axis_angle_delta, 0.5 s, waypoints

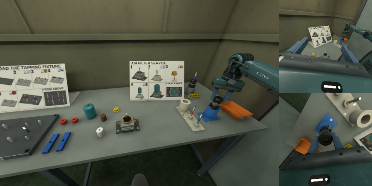R 536 -438 135, -1 1 -100, 44 90 0, 42. L 278 279 384, 74 -67 -7, -68 -73 -12, 110. Base. Head 0 33. Camera 118 0 446, 84 0 -54, 0 -100 0

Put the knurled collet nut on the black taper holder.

right position: 0.0 0.0 0.1; rotation: 0.03 -1.00 0.04 0.1; gripper: 3.2
left position: 0.0 0.0 0.0
base: 0.0 0.0 0.0
